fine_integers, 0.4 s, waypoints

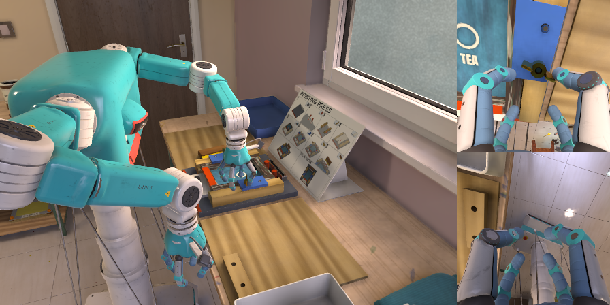R 272 -441 122, 0 0 -100, -94 34 0, 40, tips 0 -27 123, 27 0 123, 0 27 123, -27 0 123. L 427 -57 92, 0 1 -100, 91 -42 0, 66, tips 0 40 123, 39 0 123, 0 -39 123, -38 0 123. Base. Camera 321 -985 703, 8 87 -48, 99 -11 -3
27192,-44054,12218,18071,-25668,-29,4029,0,-2655,12330,2711,0,12315,0,2713,12323,-2686,0,12296,42694,-5743,9222,-26426,-16922,-76,6569,0,4043,12310,3865,0,12326,0,-3865,12335,-3808,0,12276,0,0,0

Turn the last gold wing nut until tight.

27160,-44060,12226,18072,-25671,-29,4054,0,-2636,12252,2708,0,12324,0,2705,12332,-2717,0,12332,40423,-2825,9243,-26619,-16593,-73,6480,0,3926,12321,3876,0,12319,0,-3815,12327,-3817,0,12268,10,3,-4
